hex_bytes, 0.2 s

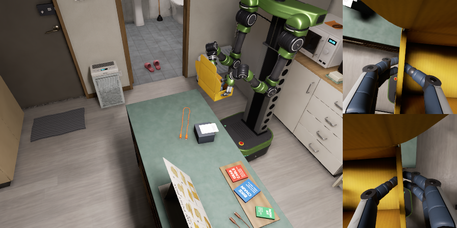R 254 1072 1537, -31 94 -14, -44 -1 90, 4, tips 0 -9 145, 12 13 146, -12 12 147. L 354 1073 1330, -31 94 -15, -42 0 91, 4, tips 0 12 145, 12 -9 147, -12 -9 146. Base. Camera 2064, -1 69 72, 100 2 0

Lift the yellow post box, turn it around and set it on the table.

800800800800800800FFF800800800800800800800800800800800800800800800FFF8008008008008008008008008007FC9A277F
